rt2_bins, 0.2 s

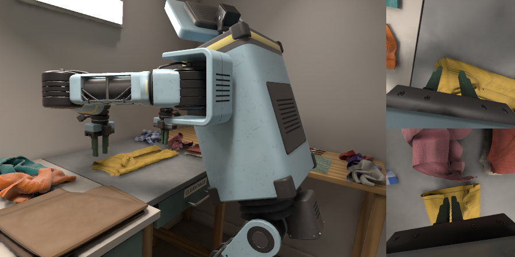R 478 -149 875, -1 0 -100, -99 -12 1, 6. L 525 185 880, -1 0 -100, 17 -99 0, 40. Base. Camera -320 769 1192, 55 -81 -19, -82 -58 7

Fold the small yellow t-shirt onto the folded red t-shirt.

0 126 130 136 128 128 123 236 130 129 124 128 128 116 163 128 128 128
